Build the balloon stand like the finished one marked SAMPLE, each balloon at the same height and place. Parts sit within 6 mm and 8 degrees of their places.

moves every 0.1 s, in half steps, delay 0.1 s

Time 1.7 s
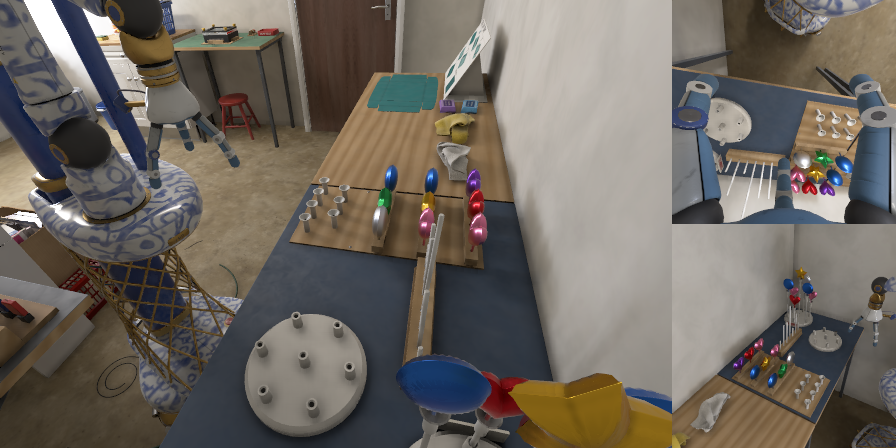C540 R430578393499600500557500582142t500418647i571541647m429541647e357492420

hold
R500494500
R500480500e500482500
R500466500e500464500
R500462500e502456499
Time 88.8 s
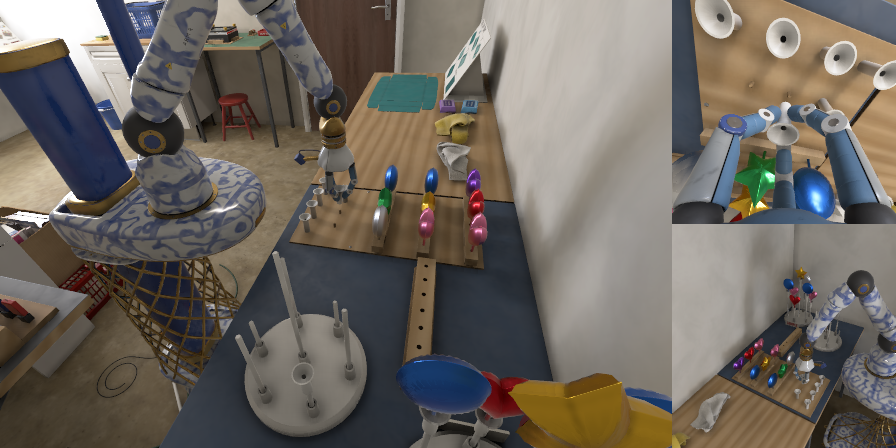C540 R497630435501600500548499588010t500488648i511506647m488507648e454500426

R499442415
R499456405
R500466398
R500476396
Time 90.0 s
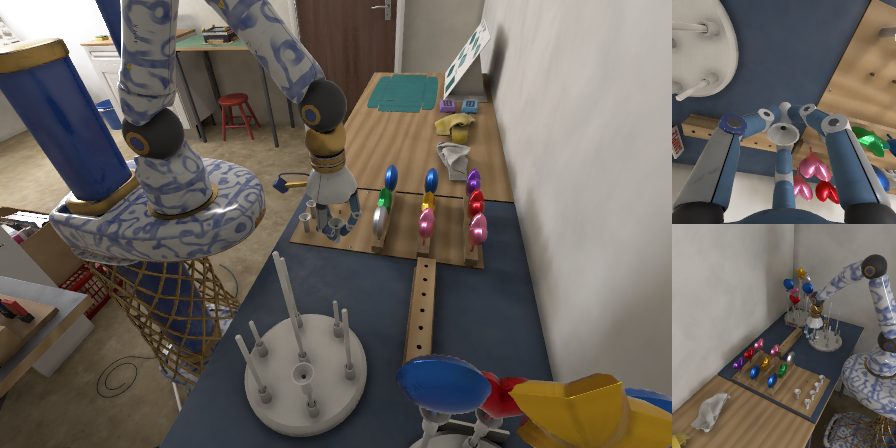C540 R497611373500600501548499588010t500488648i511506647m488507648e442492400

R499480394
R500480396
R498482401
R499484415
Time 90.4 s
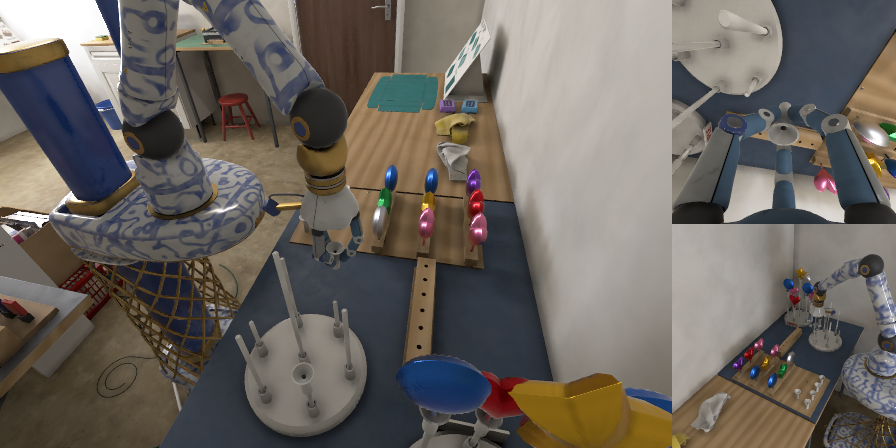C540 R497606351500600501548499588010t500488648i511506647m488507648e444495392

R498488433
R499492464
hold
hold
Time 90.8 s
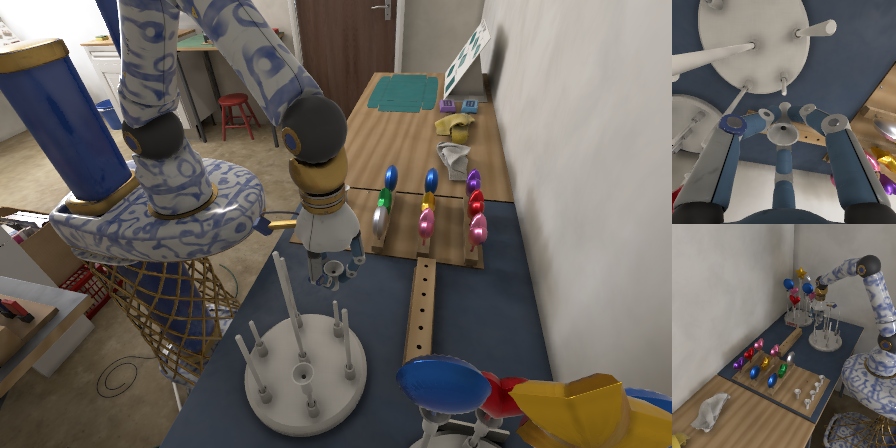C540 R496605340500600501548499588010t500488648i511506647m488507648e446497386

R500500500
R500502500498500498500
R498516500497500494500
R496530503494500491500
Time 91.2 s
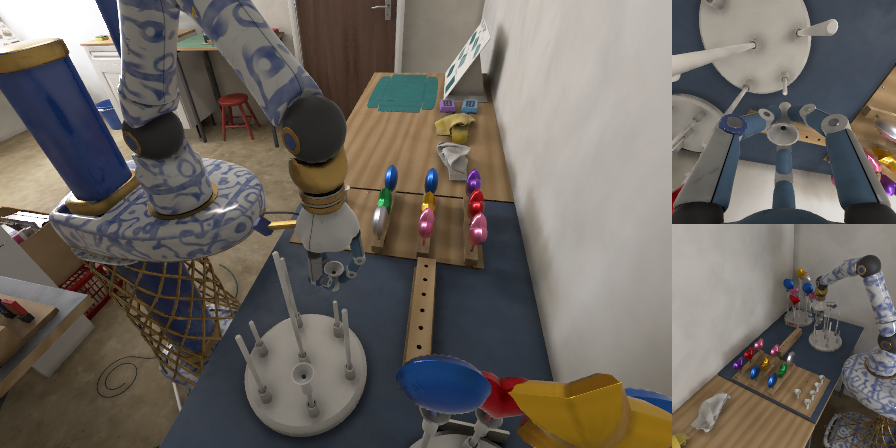C540 R497605340501600500548499588010t500488648i511506647m488507648e446497386

R494538503494500489500
R494538503494500489500
R496532503494500491500
R498526500
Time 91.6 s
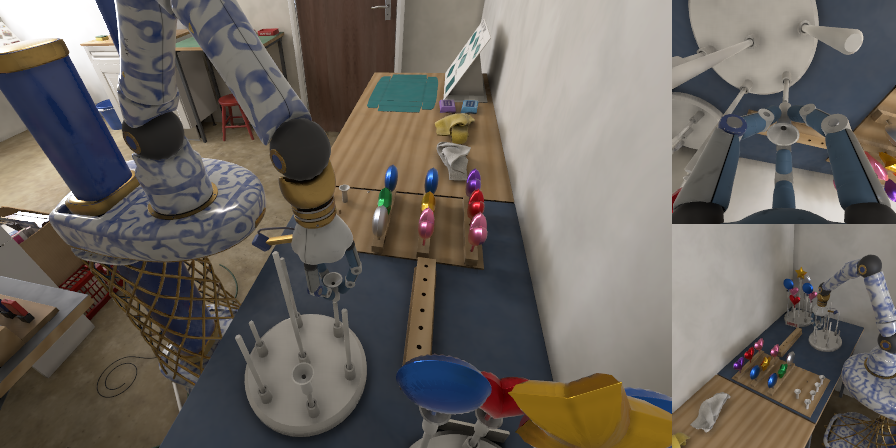C540 R496613340509600496548499588010t500488648i511506647m488507648e445497385

R498520500
R500520500
R500520500
R500520500
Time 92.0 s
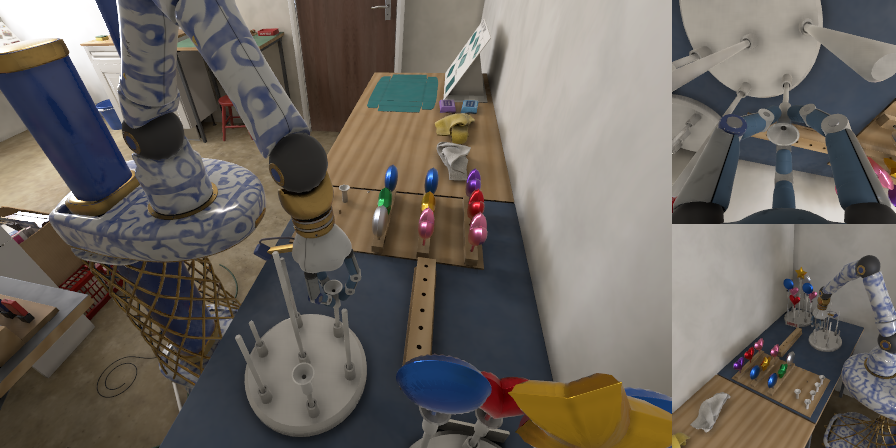C540 R496617340510599495548499588010t500488648i511506647m488507648e446498384

R498512500
hold
R500502500
hold
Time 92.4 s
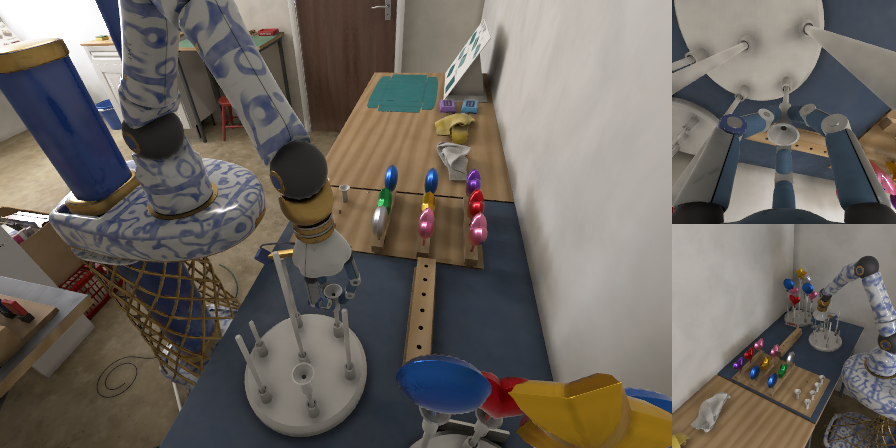C540 R495620340510599495548500588010t500488648i511506647m488507648e447499383

Rt500500499i499500500m502499499
Rm501500500
Rt500499500i501500500m500501500
Rm500500499
Rt500499500i501501499m499501499
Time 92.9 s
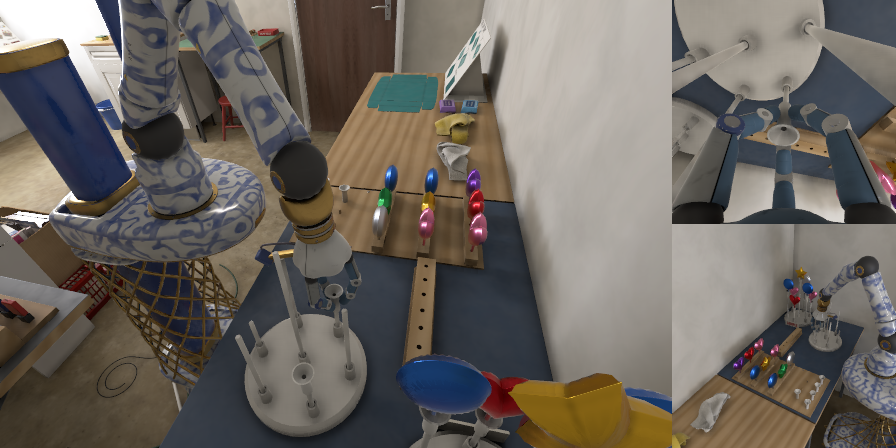C540 R495620340510599495548499588012t500487648i512507648m487507648e447499383

R500500500t500498500i502501500m498501500
R500496500t500494500i505503500m495503500
R500478500t500490499i509505499m492505499
R500460500t500486499i512507499m489506499
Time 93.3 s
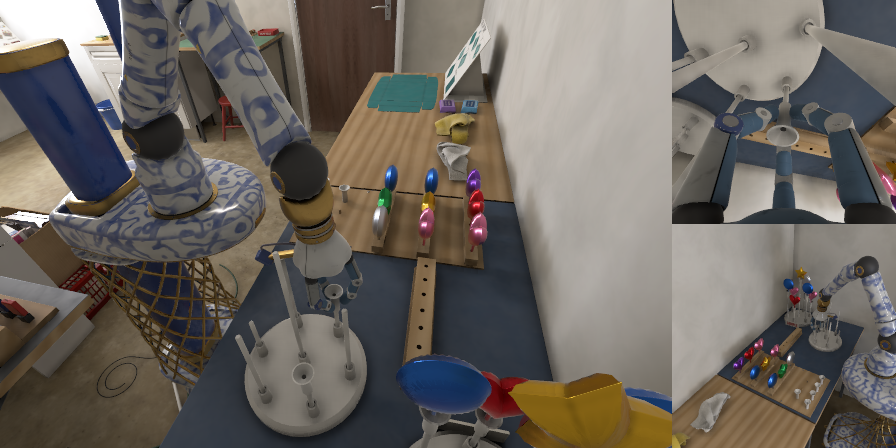C540 R495620340510599495548499588018t500484648i515508647m485509648e447499383

R498448502t500488499m490506499
R497444509
R496442531500502500500m497502500
R494444558502504500500
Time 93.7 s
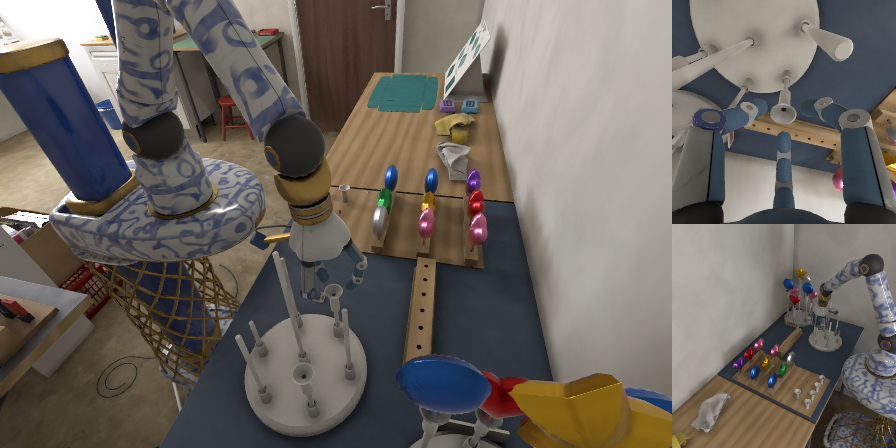C540 R495610341510599495548499588044t500470647i526515646m474515647e442495387

R491464585502506502500
R490488599503506504500
R489508606503506504500
R488520604503506504500
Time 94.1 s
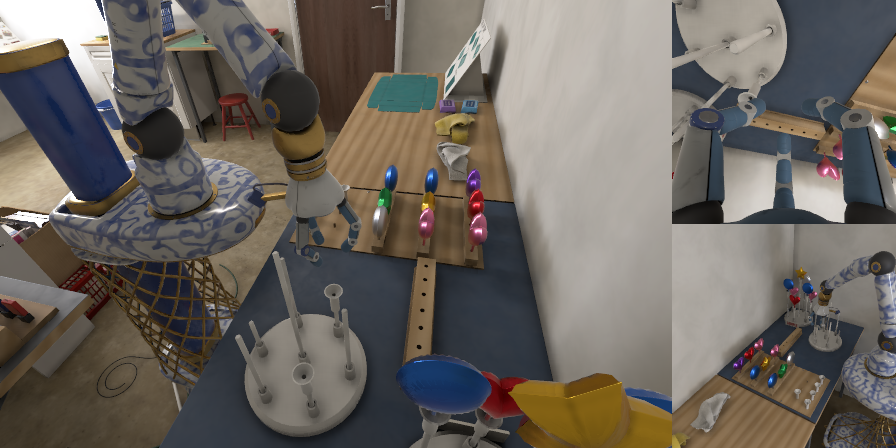C540 R494602354510599495551499586046t500469647i527515646m473516647e434490397

R488526602503506504500
R490530601505508503500
R490532601505508503500
R490534601503508504500
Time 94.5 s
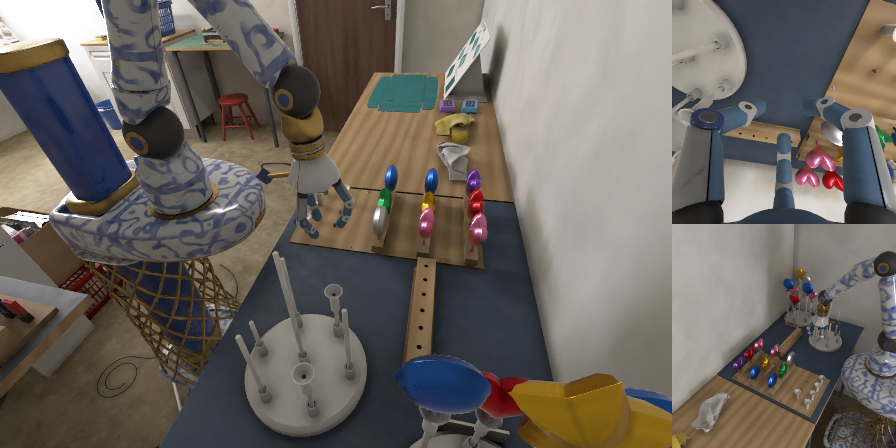C540 R491607378507600496555499583046t500469647i527515646m473516647e432488403

R490534599503508504500e512502532
R488534602504508501500e516504534
R488534600504508501500
R488534600503508504500
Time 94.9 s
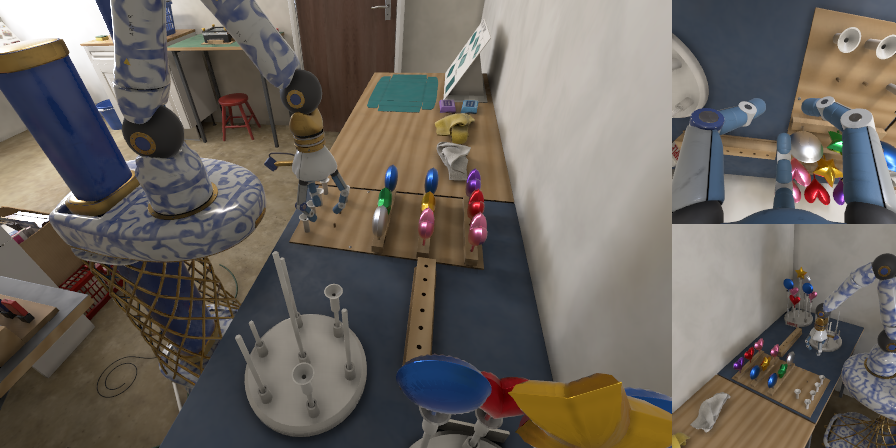C540 R488614400505600497560499580046t500469647i527515646m473516647e434488410

R490534599503506504500
R490532601505506503500
R488532602505506503500
R490534599502506502500
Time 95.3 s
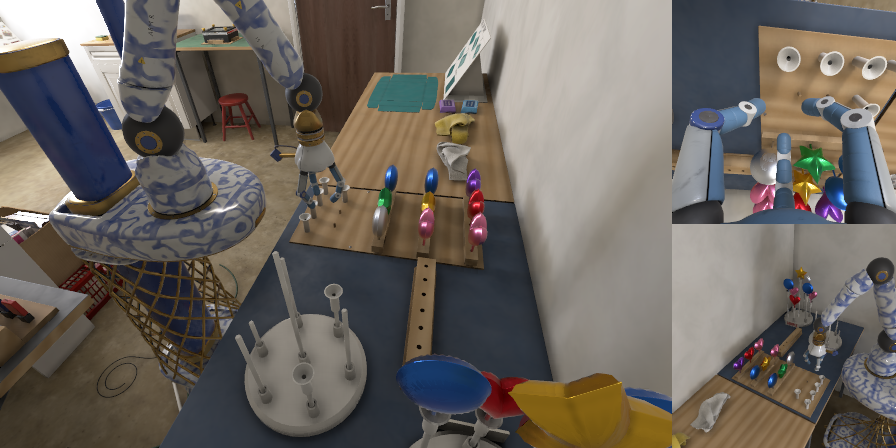C540 R486621421502600498564500576046t500469647i527515646m473516647e439490417

R490534599502506502500
R489532597502506502500
R491526585504504501500
R491520565504504501500
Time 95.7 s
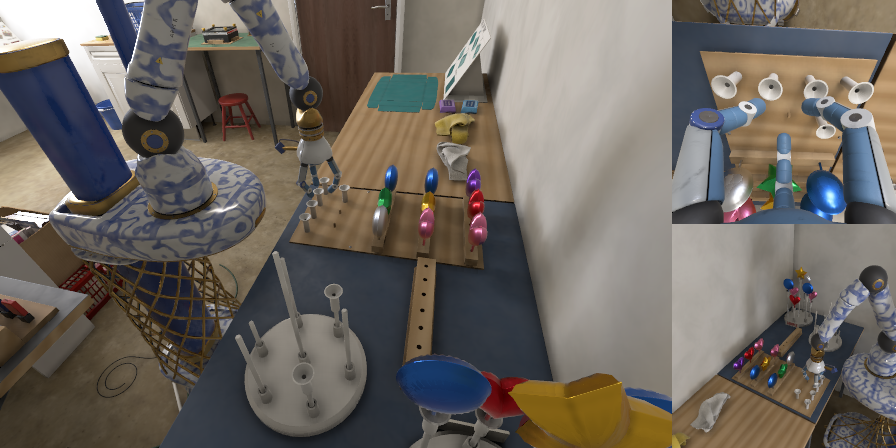C540 R483629442501600499568501573046t500469647i527515646m473516647e445495428

R494512534
R498504513
hold
hold
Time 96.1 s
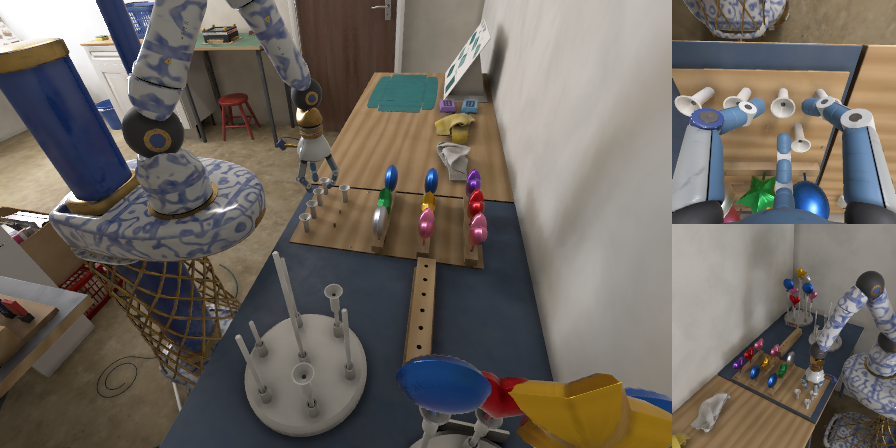C540 R482632450500600500569500572046t500469647i527515646m473516647e446497433

hold
hold
R500514498
R500528498
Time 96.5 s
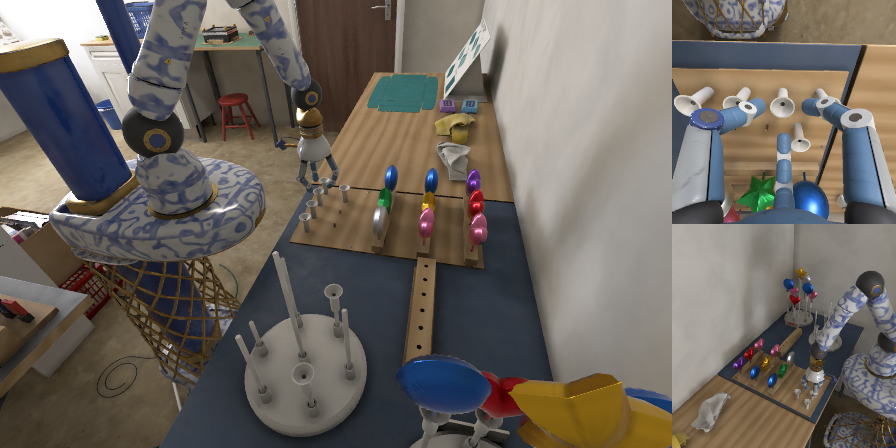C540 R482632450500600500569500572046t500469647i527515646m473516647e446497433

R500536498
R500538498
R500536498
R500532500
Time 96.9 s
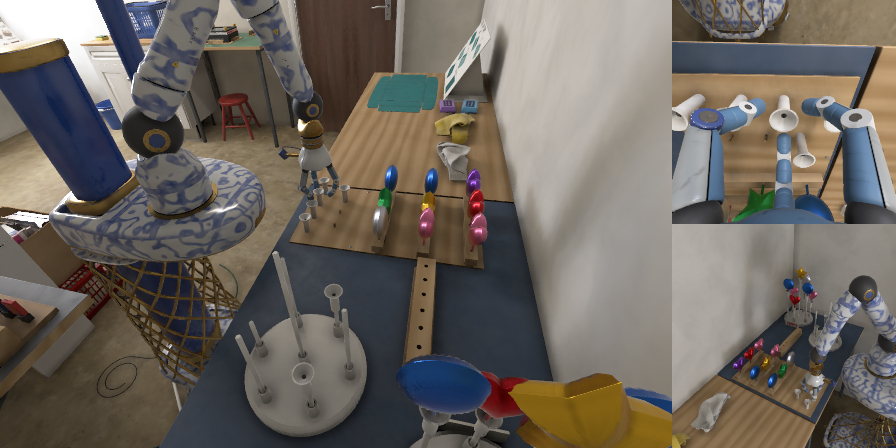C540 R482639450500600500569500572046t500469647i527515646m473516647e452501435

R500520500
hold
hold
hold
Rt500515501i491495502m509495502
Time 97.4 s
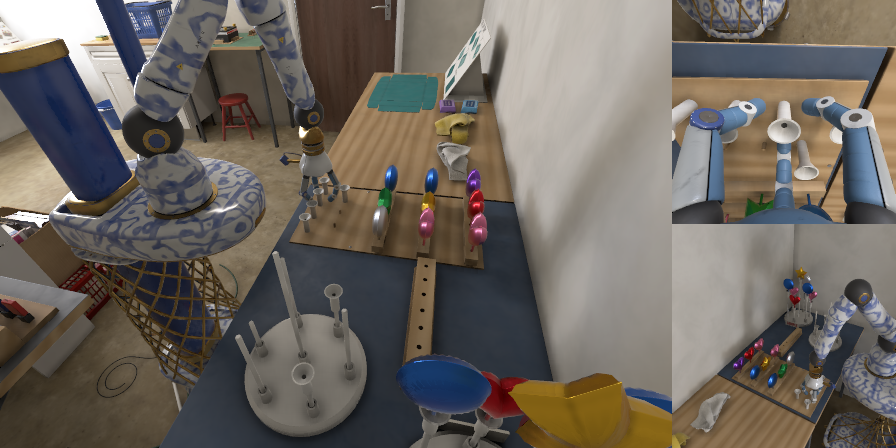C540 R482643450500600500569500572046t500469647i527515646m473516647e455504437

hold
Rt500516500i491495502m510494501
Rt500509499i488494498m512493498
Ri491495498
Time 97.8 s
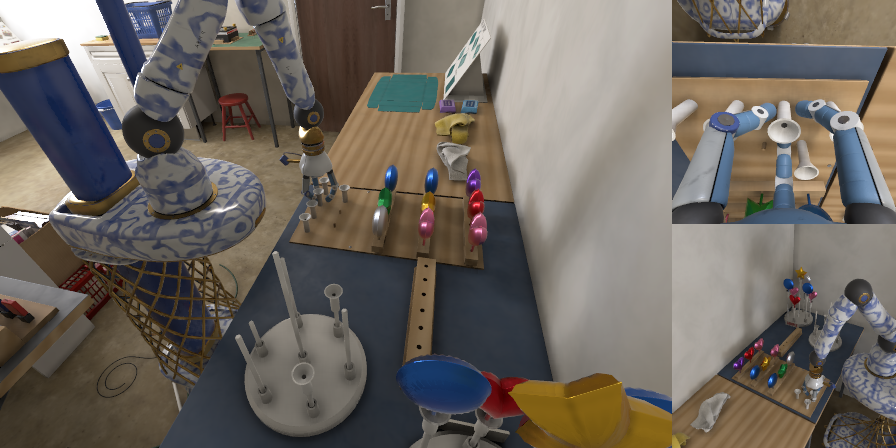C540 R482643450500600500569500572025t500483648i519511649m481511649e455504437

Rt500503499
Rt500503499i495496498
Rt500505498i492495497m505497498
Rt500506498i489493496m507497498
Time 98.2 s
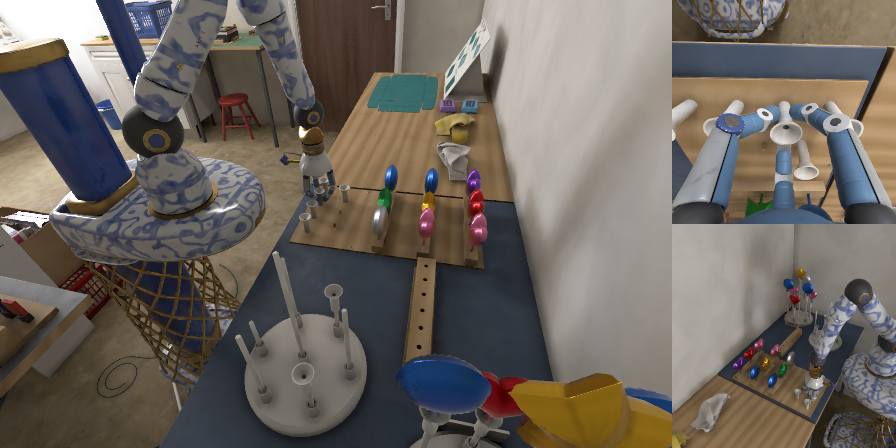C540 R482643450500600500569500572013t500487647i513508648m488507647e455504437

Rt500507497i487492494m509496497
Ri486491493m510495496
Rt500508496i484491491m512495495
R500496500
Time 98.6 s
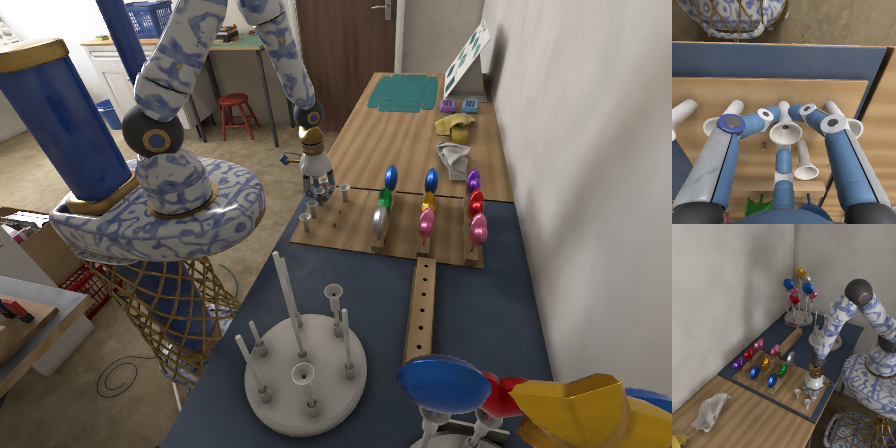C540 R482643450500600500569500572010t500487647i512507648m488506648e455504437

R500484500
R498468498
R498458498
R499452494
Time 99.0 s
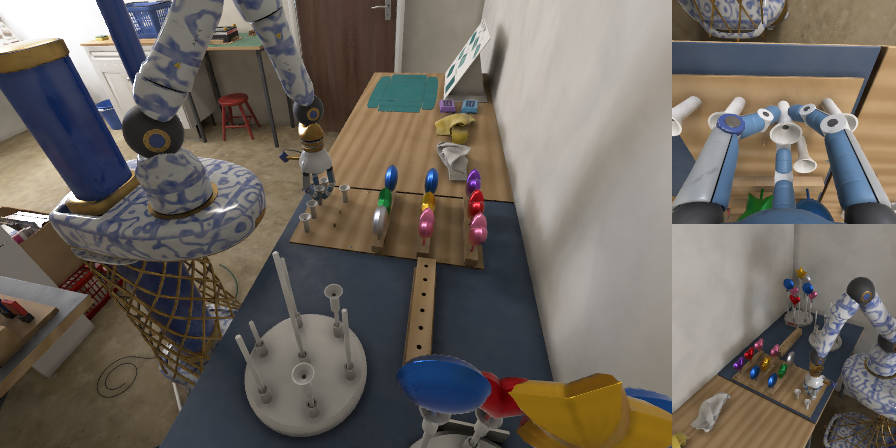C540 R482640450500600500569500572010t500487647i512507648m488506648e452502435

R496442476498502500500
R492430455
R486428433500504500500
R485434417500506500500
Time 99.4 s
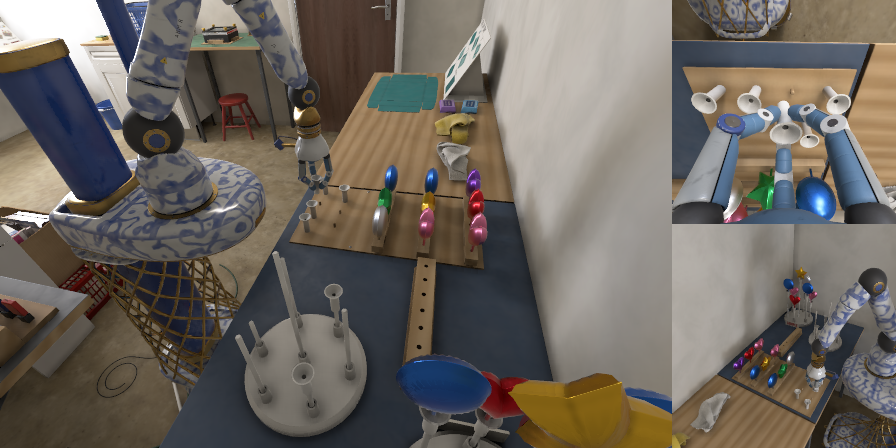C540 R481627445500600500570500572010t500487647i512507648m488506648e443494429

R483444408500506502500
R482454402498506502500
R481460398498506500500
R479464398498506500500
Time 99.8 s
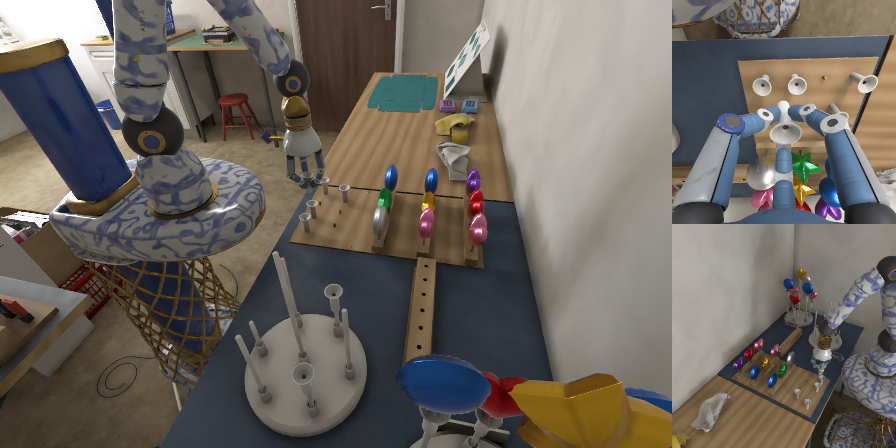C540 R478615427500600501573499569010t500487647i512507648m488506648e429487417

R479466396498508500500
R479466396498508502500
R479466396498508502500
R479468396498508500500
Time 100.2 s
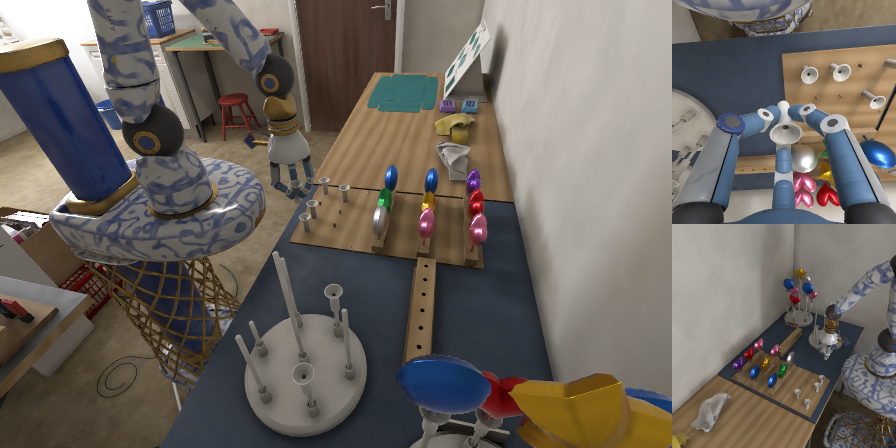C540 R473608406500600501576499565010t500487647i512507648m489506648e418484410

R479472394498508500500
R479474394498506500500
R477476394498506500500
R474476393498508500500
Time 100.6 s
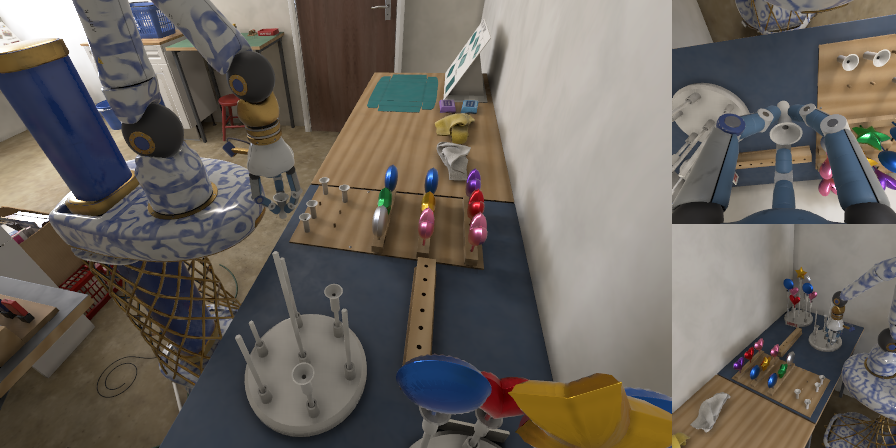C540 R469601384501600502579498561010t500487647i512507648m489506648e412484407

R473480393498508502500
R473486393498506502500
R474496391498506500500
R478506390496506501500
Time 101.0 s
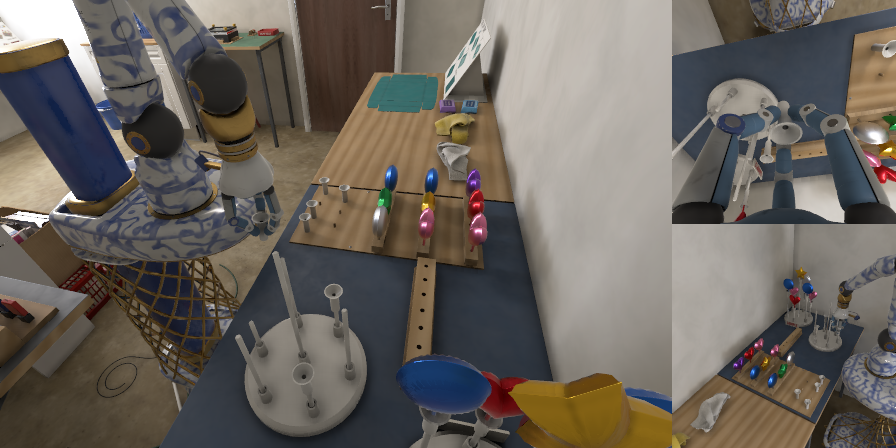C540 R463597362501600502582498557010t500487647i512507648m489506648e415484404

R487520393496506501500e577520466
R496530397498506500500
R500532411
R500530431498502500500
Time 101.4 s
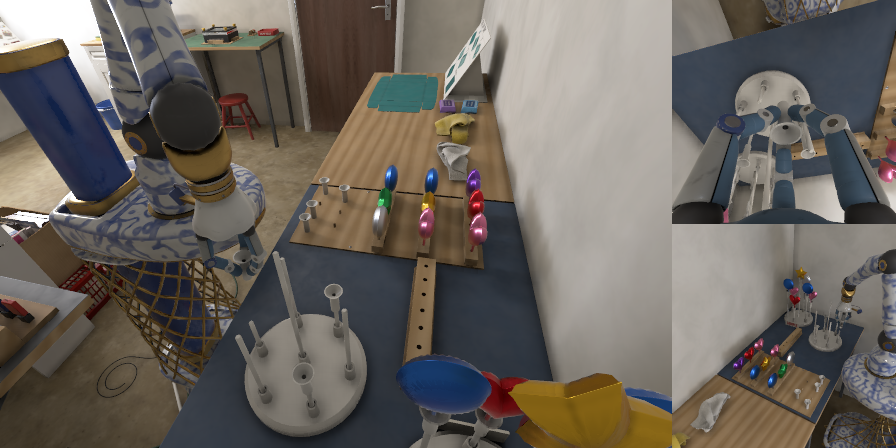C540 R460600341501600502585498553010t500487647i512507648m489506648e429488397

R499518462
R499508486
hold
R500500500498502500500
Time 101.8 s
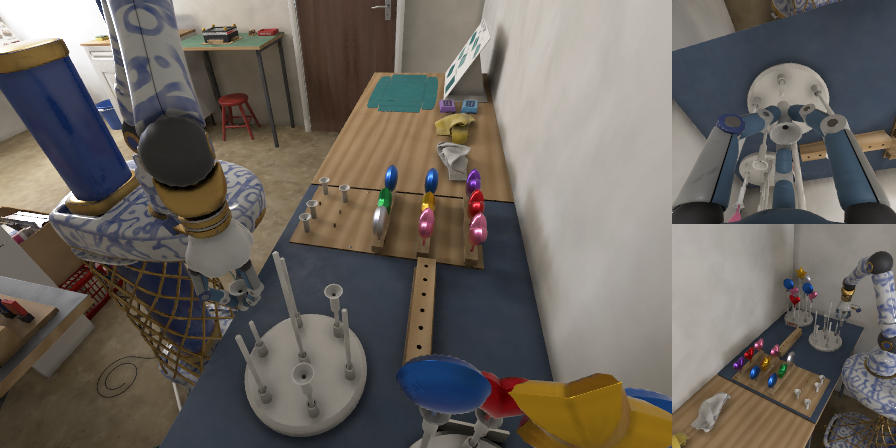C540 R460604331500600502585499552010t500487647i512507648m489506648e436492391

hold
hold
R500514498499500494500
R497530496500500488500
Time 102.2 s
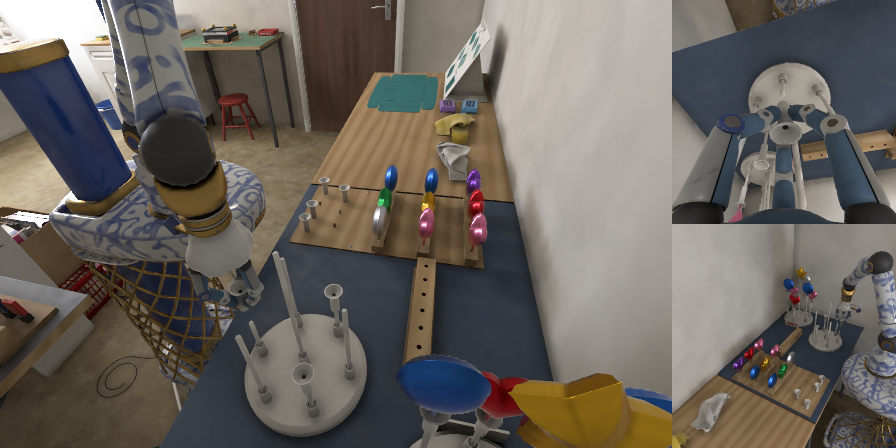C540 R460604331500600501586499552010t500487647i512507648m489506648e436491391

R497538496499500486500
R497538496499500486500
R498532498500500490500
R500524498501500494500
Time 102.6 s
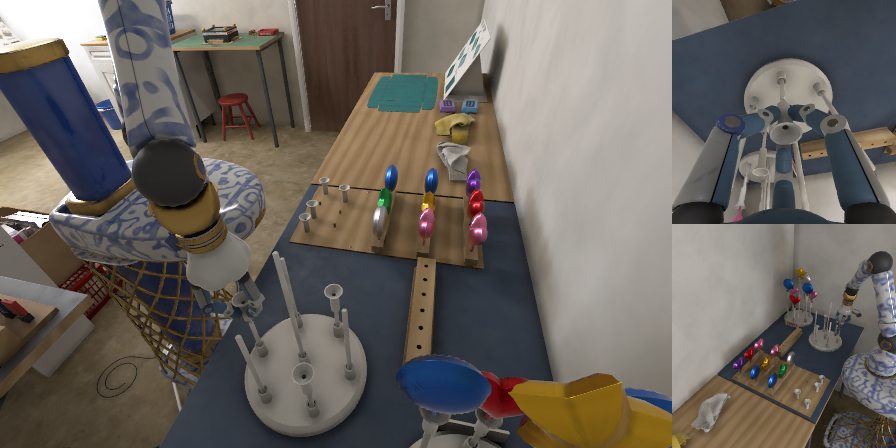C540 R460612331509600501585492552010t500487647i512507648m489506648e436493387

R500520500
R500518500
R500520500
R500520500
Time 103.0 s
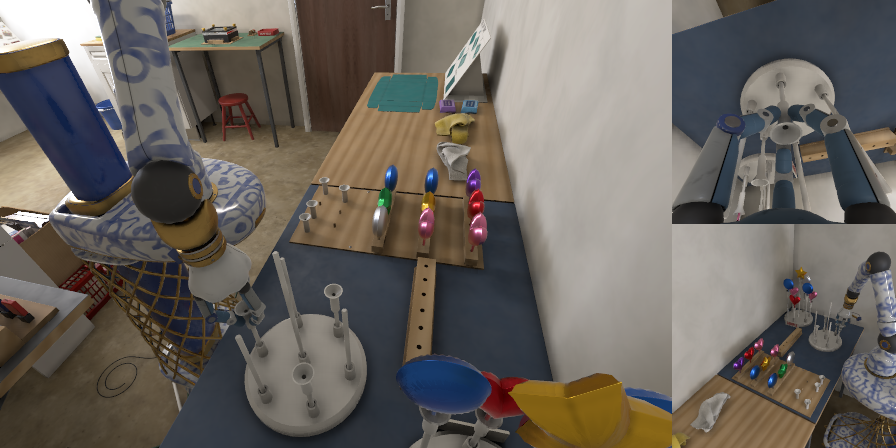C540 R460617331512599501585489552010t500487647i512507648m489506648e437494383

hold
hold
R500500500
hold
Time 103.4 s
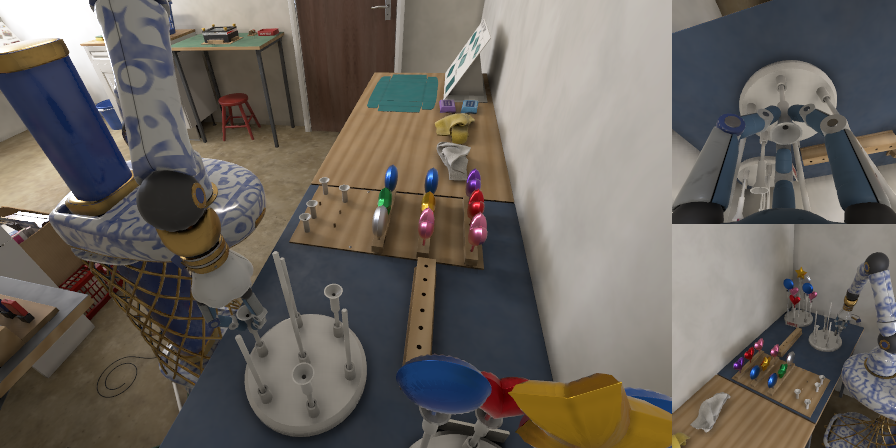C540 R460619331512599501585489552010t500487647i512507648m489506648e438495382

R500500500t500501500i499499499m501500499
hold
Rt500499500i501500500m499500500
Rm499500500
Rt500498500i501501500m499501500
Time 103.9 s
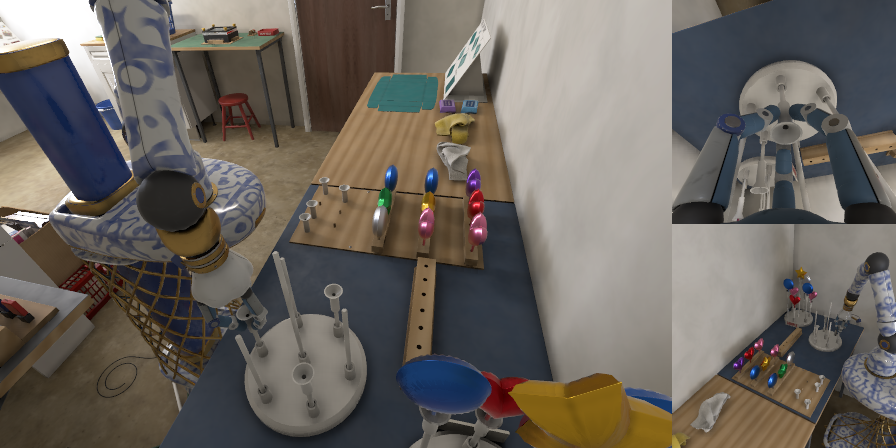C540 R460619331512599501585489552013t500486648i513507648m487507648e438495382

Rt500498500i501501500m498501500
R500496500t500494499i505503499m495503499
R500480500t500490499i508505499m492505499
R500460500t500486499i511507499m489507499
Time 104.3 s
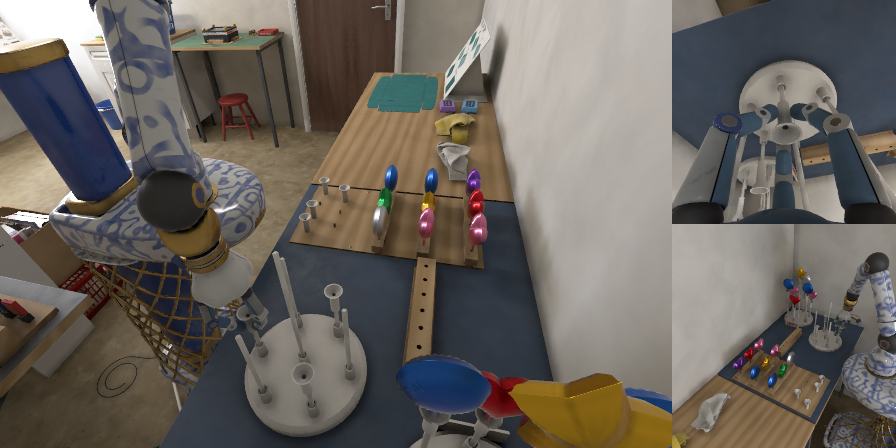C540 R460619331512599501585489552017t500483647i515508648m485508648e438495382

R498446502t500489500i510506499m490507499
R497440509
R496436531m496502500
R492434558500500502500
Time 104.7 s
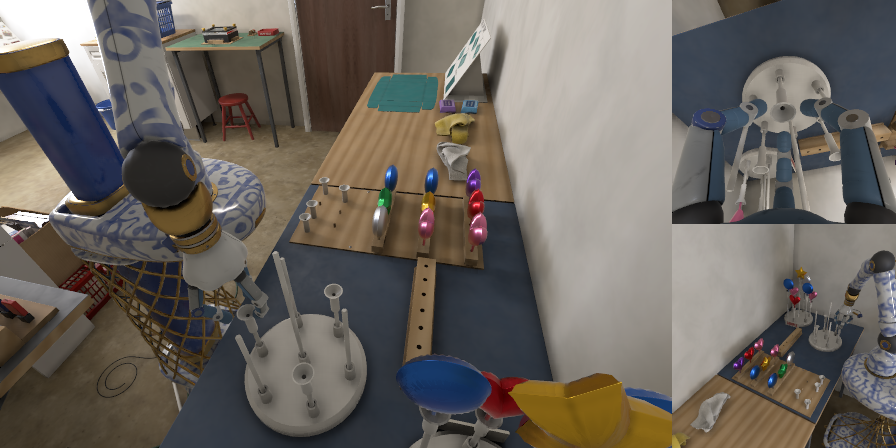C540 R460609331512599501585489552043t500470647i526515647m475515647e433491388

R493446583499500504500
R499466596
R510488602501500504500
R521504604
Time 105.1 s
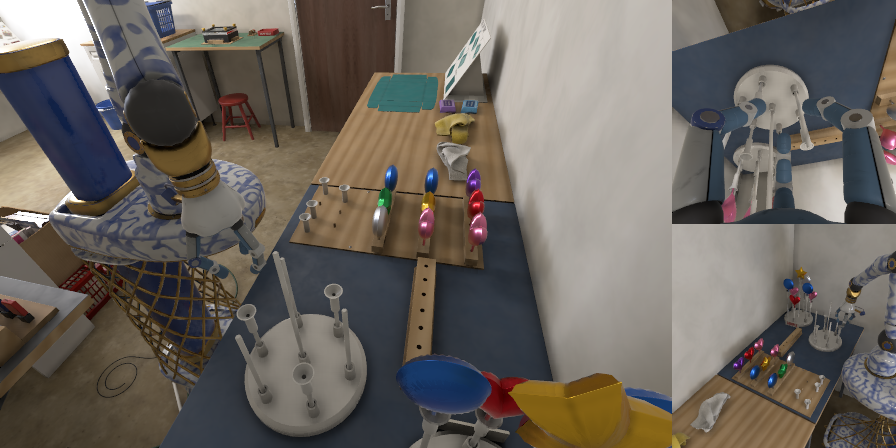C540 R459598347511599500585491552046t500469647i527516647m473515647e417485401

R531514602503498504500
R537520601503500506500
R542526598
R544530596501500504500
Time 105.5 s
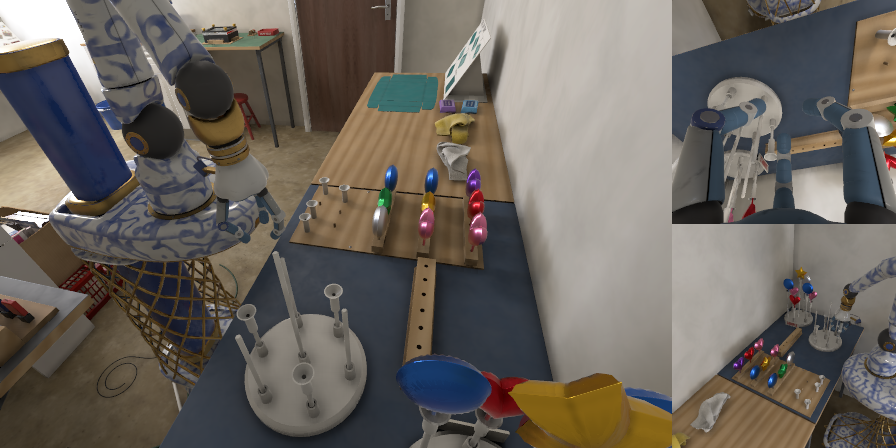C540 R464600368508600500585493552046t500469647i527516647m473515647e410484406

R543534594
R543536594503498504500
R538540595503500504500
R534542596503500504500
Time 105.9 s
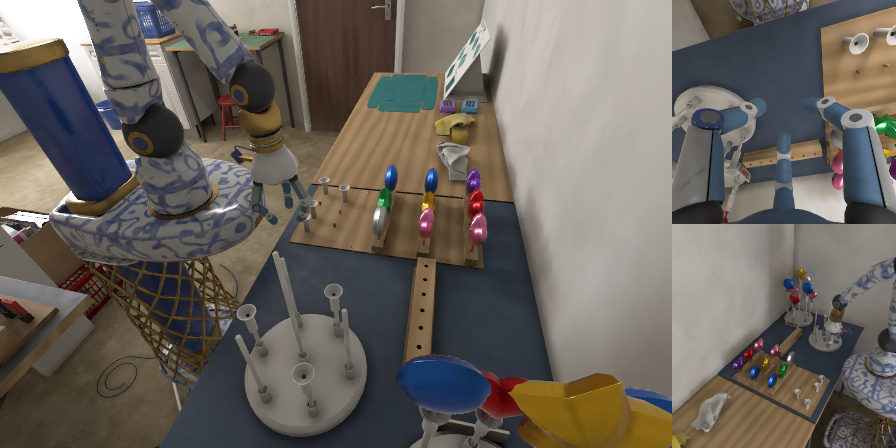C540 R472606385505600499585496552046t500469647i527516647m473515647e417484407

R526546597
R520550598502500502500
R511552596502500502500e560518538
R505554597503500504500
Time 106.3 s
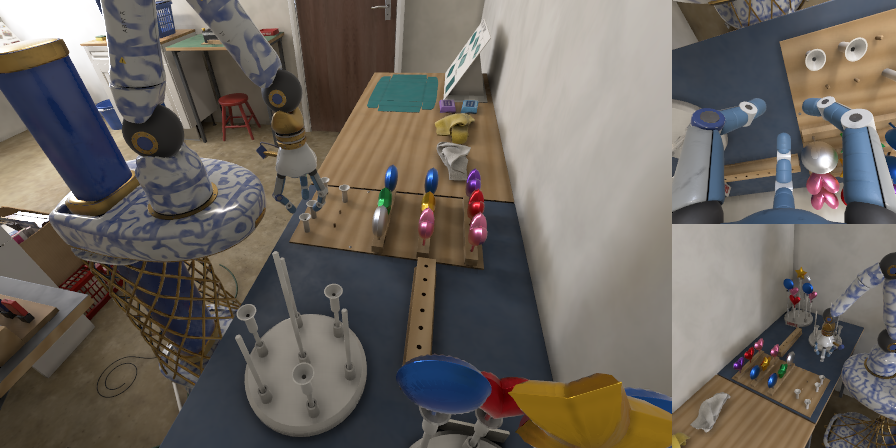C540 R478616408502600499585498552046t500469647i527516647m473515647e429487411

R499554596
R496552592502500502500
R496544580
R497532564
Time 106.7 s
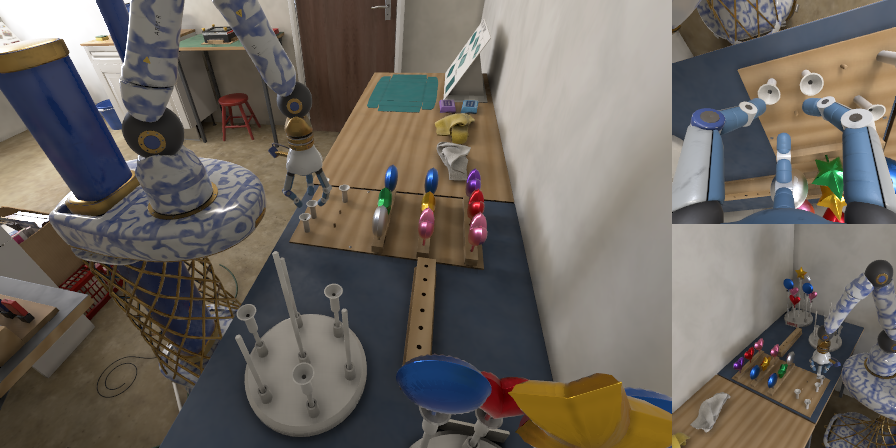C540 R478627427500600499586500552046t500469647i527516647m473515647e441492422

R497518537
hold
hold
hold
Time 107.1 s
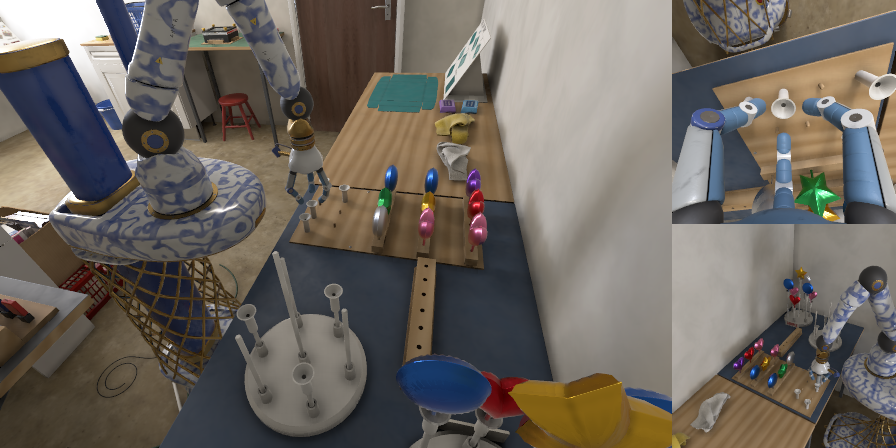C540 R478632436500600500586500552046t500469647i527516647m473515647e444494427

R502514500
R502530498
R502538498
R500536500
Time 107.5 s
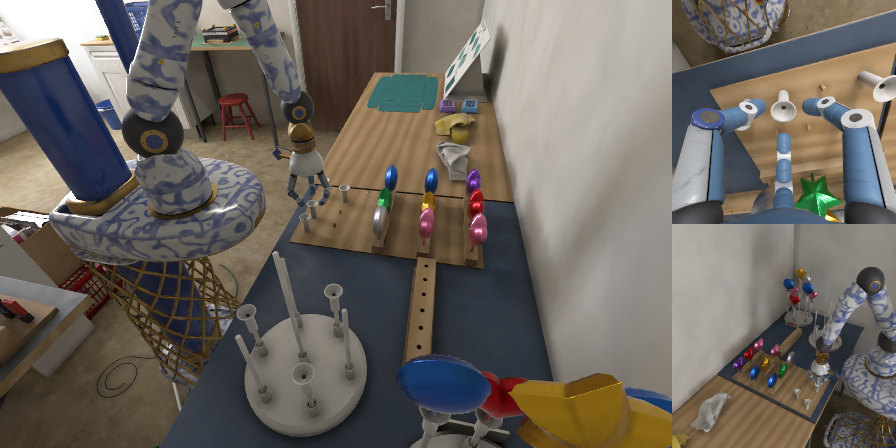C540 R478635436500600500586500552046t500469647i527516647m473515647e447496427

R500534500500500500500
R500532500
R500520500
hold
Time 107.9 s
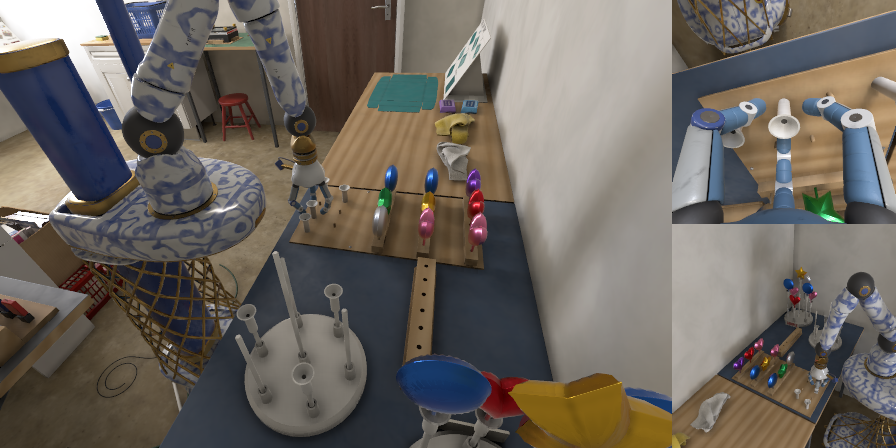C540 R478642435500600500586500552046t500469647i527516647m473515647e454501429

hold
hold
hold
Rt500516501i491495502m509495502
hold
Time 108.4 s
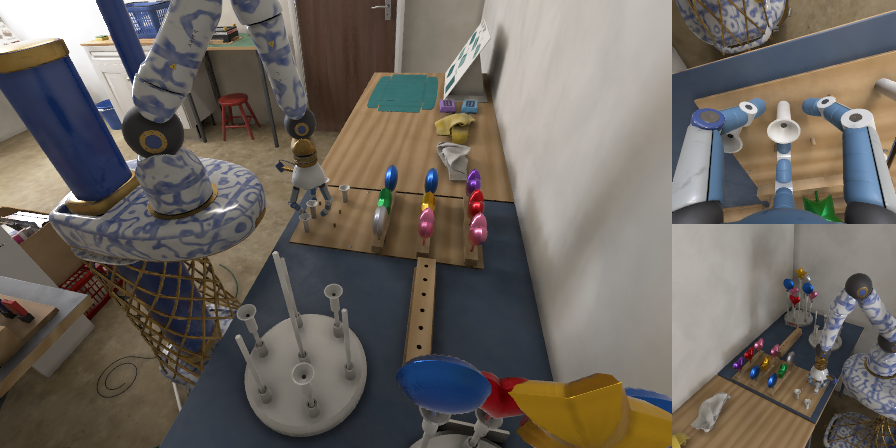C540 R478643436500600500586500552046t500469647i527516647m473515647e455502429

Rt500516499i490494501m510494501
Ri488493498m512493498
Rt500504499
Rt500503499
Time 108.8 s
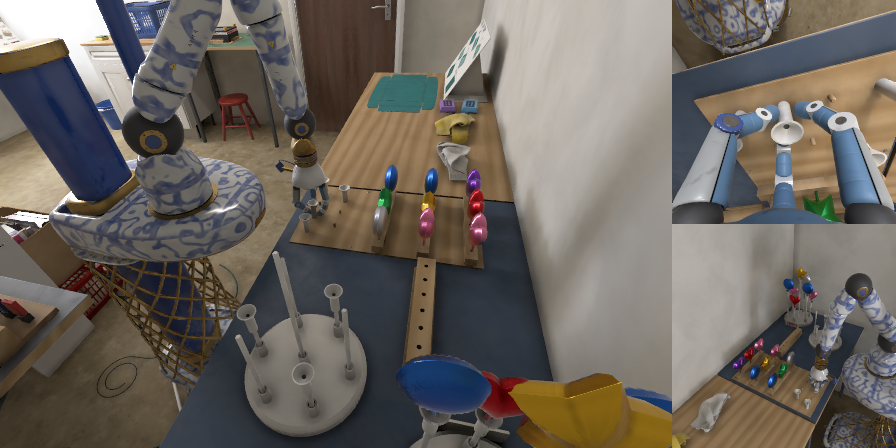C540 R478643435500600500585500552019t500486647i517510648m483509648e455502429

Ri495497499m504498499
Rt500504499i492495498m506498498
Rt500505499i490494496m508497497
Ri488493494m510497495
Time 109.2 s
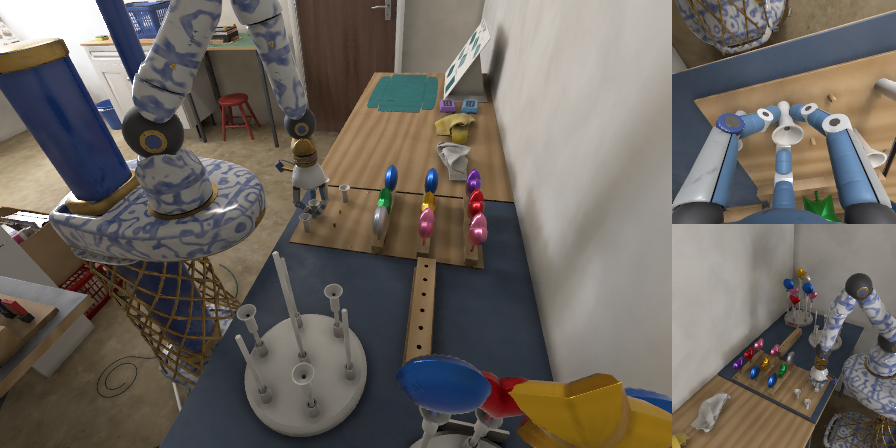C540 R478643436500600500585500552012t500487647i513507648m488507648e455502429

Rt500506497i486492492m511496494
Rt500507496i485492491m512496493
R500498500
R500484500
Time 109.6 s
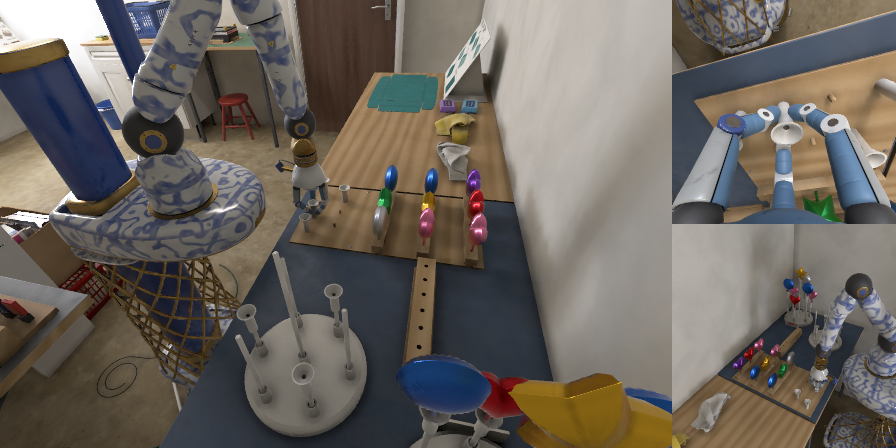C540 R478643436500600500585500552010t500487647i512506648m489506647e455502429

R500466498
R498456498
R500450498
R504434489500502500500
